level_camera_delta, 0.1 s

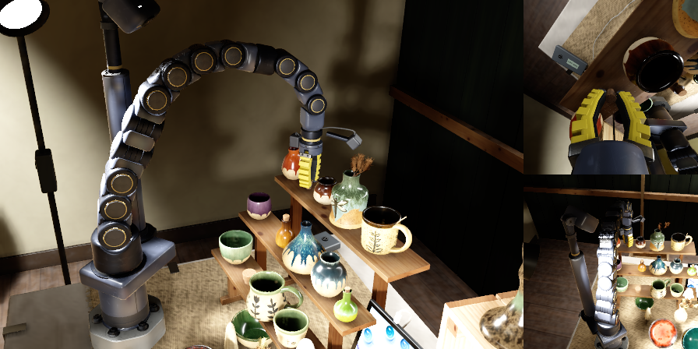R 105 550 1085, 0 100 -1, -46 -1 -89, 16. Camera 864, 0 45 89, 100 0 0

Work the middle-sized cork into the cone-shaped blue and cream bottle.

R500500500500500500494
